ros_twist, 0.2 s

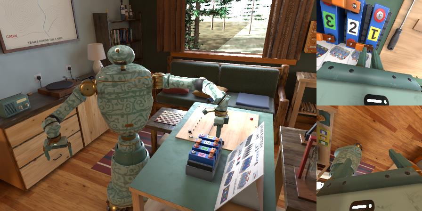R 373 -430 48, -9 0 -100, 0 -100 0, 110. L 569 457 156, 1 -1 -100, -79 62 -1, 16. Base. Camera 1474 -119 802, -88 22 -41, 25 97 -2

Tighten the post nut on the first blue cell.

right_twist: {linear: {x: 0.000, y: 0.000, z: 0.000}, angular: {x: 0.00, y: 0.00, z: 0.00}}
right_gripper: {position: 0.110}
left_twist: {linear: {x: -0.003, y: 0.000, z: -0.001}, angular: {x: -0.04, y: 0.03, z: 2.03}}
left_gripper: {position: 0.016}
cmd_vel: {linear: {x: 0.000, y: 0.000}, angular: {z: 0.00}}
